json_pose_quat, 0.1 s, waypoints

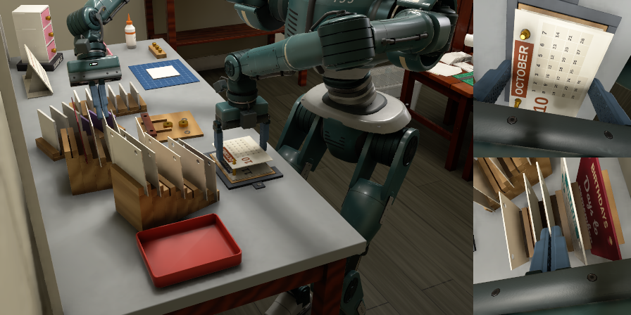R 535 -271 944, 25 51 -82, 89 -45 -1, 1. L 315 -53 845, 0 0 -100, -91 41 0, 99. Base. Camera 1125 682 1464, -63 -59 -51, -68 73 0
{"right": {"position": [0.535, -0.271, 0.944], "rotation": [0.159, -0.813, -0.500, -0.252], "gripper": 0.001}, "left": {"position": [0.315, -0.053, 0.845], "rotation": [0.001, 0.544, -0.839, -0.001], "gripper": 0.099}, "base": [0.000, 0.000, 0.000]}

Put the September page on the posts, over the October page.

{"right": {"position": [0.535, -0.272, 0.945], "rotation": [0.163, -0.815, -0.497, -0.250], "gripper": 0.000}, "left": {"position": [0.315, -0.053, 0.828], "rotation": [-0.001, 0.549, -0.836, 0.001], "gripper": 0.093}}
